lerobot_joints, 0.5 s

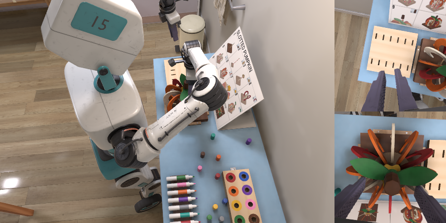R joints 118 0 -116 88 -59 68 101, 415 47 189, 0 0 -100, 43 90 0, 100. L joints 109 59 -86 109 -80 101 -129, 444 281 304, 14 0 -99, 0 -100 0, 19. Torso joints 391. Base. Camera 83 -537 1138, 16 47 -87, 91 -41 -6
{"right_j1.pos": 117.7, "right_j2.pos": -0.3, "right_j3.pos": -116.3, "right_j4.pos": 88.2, "right_j5.pos": -58.9, "right_j6.pos": 67.6, "right_j7.pos": 101.3, "right_grip.pos": 78, "left_j1.pos": 108.8, "left_j2.pos": 59.0, "left_j3.pos": -86.1, "left_j4.pos": 108.6, "left_j5.pos": -80.2, "left_j6.pos": 100.7, "left_j7.pos": -129.1, "left_grip.pos": 15, "t1.pos": 391.2, "forward.pos": 0.0, "left.pos": 0.0, "turn_left.pos": 0.0}

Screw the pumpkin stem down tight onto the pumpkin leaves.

{"right_j1.pos": 119.0, "right_j2.pos": 0.4, "right_j3.pos": -114.2, "right_j4.pos": 88.1, "right_j5.pos": -58.2, "right_j6.pos": 70.1, "right_j7.pos": 97.3, "right_grip.pos": 78, "left_j1.pos": 108.8, "left_j2.pos": 58.9, "left_j3.pos": -86.1, "left_j4.pos": 108.6, "left_j5.pos": -80.2, "left_j6.pos": 100.7, "left_j7.pos": -129.1, "left_grip.pos": 15, "t1.pos": 391.1, "forward.pos": 0.0, "left.pos": 0.0, "turn_left.pos": 0.0}
